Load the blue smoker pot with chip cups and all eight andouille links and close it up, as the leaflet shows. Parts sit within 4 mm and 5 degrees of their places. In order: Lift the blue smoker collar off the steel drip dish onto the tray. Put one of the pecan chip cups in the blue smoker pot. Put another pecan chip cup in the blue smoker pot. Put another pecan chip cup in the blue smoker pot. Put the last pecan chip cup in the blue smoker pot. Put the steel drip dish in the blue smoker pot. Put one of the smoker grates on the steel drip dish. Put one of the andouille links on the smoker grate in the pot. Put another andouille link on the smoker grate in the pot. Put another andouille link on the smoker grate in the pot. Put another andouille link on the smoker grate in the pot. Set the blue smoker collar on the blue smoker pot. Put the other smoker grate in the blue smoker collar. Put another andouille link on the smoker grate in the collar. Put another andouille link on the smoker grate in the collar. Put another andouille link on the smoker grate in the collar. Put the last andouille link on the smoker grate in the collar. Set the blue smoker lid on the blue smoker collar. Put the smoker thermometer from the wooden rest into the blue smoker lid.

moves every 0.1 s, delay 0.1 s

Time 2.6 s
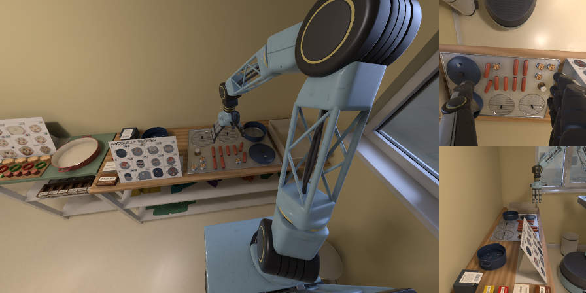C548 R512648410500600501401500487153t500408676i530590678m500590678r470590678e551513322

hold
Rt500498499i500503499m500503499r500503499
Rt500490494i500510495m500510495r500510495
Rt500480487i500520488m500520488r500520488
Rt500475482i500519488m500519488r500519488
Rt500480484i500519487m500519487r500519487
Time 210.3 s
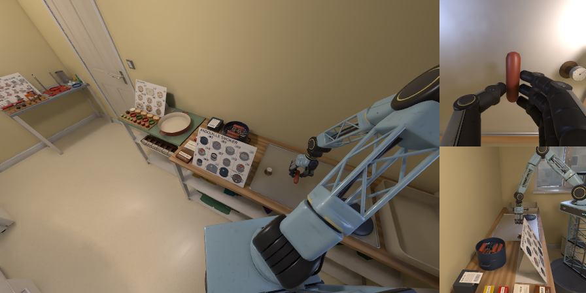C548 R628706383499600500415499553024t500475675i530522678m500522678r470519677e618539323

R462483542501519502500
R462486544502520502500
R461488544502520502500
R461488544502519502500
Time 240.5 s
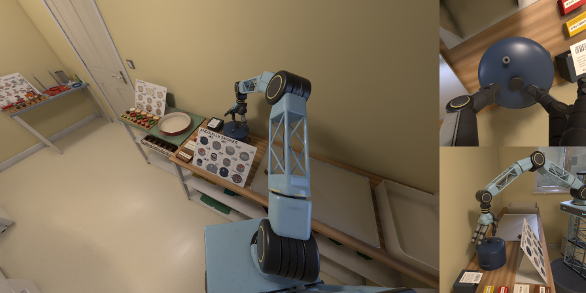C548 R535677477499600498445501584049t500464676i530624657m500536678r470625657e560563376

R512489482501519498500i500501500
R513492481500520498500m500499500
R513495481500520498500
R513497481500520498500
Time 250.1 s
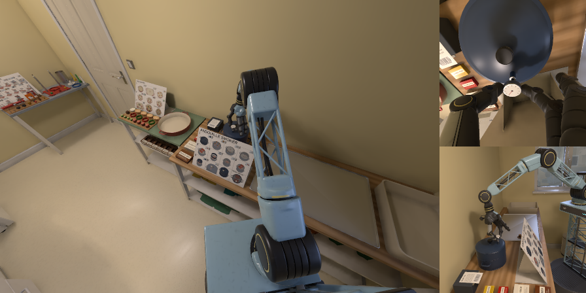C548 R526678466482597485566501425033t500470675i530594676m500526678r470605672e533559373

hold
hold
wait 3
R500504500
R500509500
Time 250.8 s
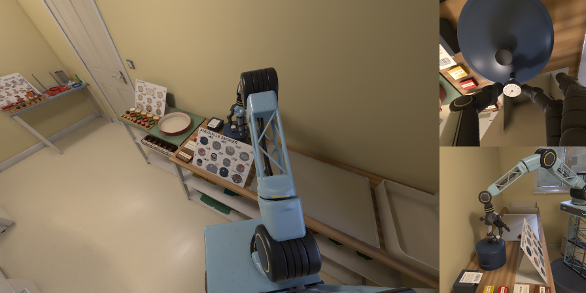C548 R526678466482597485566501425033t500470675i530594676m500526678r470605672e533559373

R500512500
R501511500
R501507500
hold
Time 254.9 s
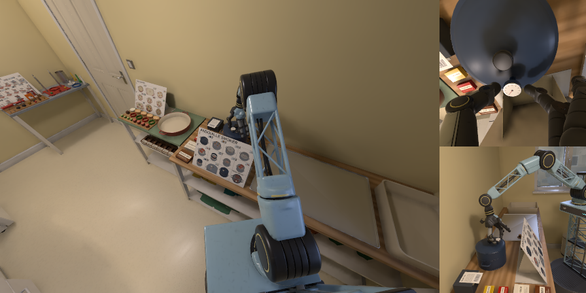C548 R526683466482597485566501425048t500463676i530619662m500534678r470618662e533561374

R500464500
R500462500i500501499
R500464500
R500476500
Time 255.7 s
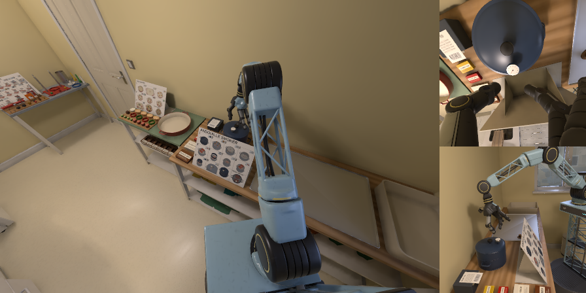C548 R526663466482597485566501425048t500463676i530624657m500534678r470624657e533553369

hold
hold
hold
hold
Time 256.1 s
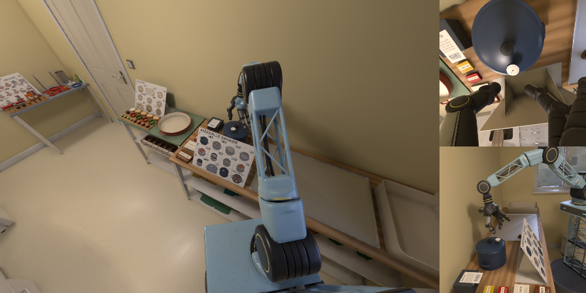C548 R526663466482597485566501425048t500463676i530624657m500534678r470624657e533553369

hold
hold
hold
hold
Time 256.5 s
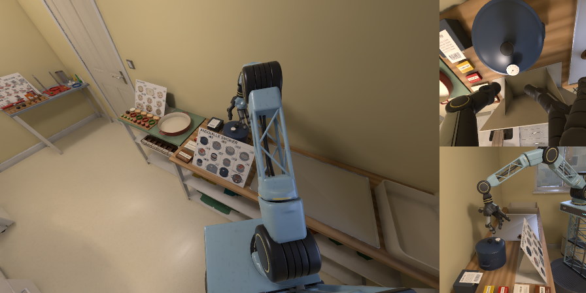C548 R526663466482597485566501425048t500463676i530624657m500534678r470624657e533553369

done
